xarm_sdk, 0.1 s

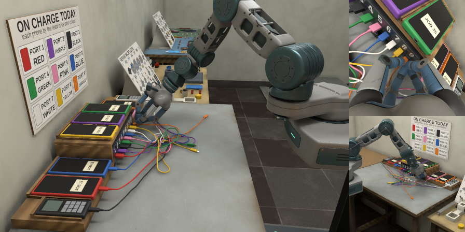R 681 -118 51, 65 16 -74, 17 -98 -6, 12, tips 0 -20 158, 7 0 156, 0 11 158, -8 0 157. Base. Camera 433 862 530, 11 -90 -42, -99 -12 0
arm.set_servo_cartesian([681.0, -118.4, 50.7, -175.2, -42.1, 6.5])
arm.set_gripper_position(65)
arm.move_thumb(0.0, -20.3, 158.4)
arm.move_index(7.5, 0.0, 156.3)
arm.move_middle(0.0, 11.1, 157.8)
arm.move_ring(-8.2, 0.0, 156.5)
base.move(0.0, 0.0, 0.0)

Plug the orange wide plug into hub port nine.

arm.set_servo_cartesian([684.0, -118.1, 50.6, -175.3, -42.3, 6.5])
arm.set_gripper_position(0)
arm.move_thumb(0.0, -0.3, 147.4)
arm.move_index(-15.0, 0.0, 140.8)
arm.move_middle(0.0, -15.4, 140.3)
arm.move_ring(14.8, 0.0, 141.0)
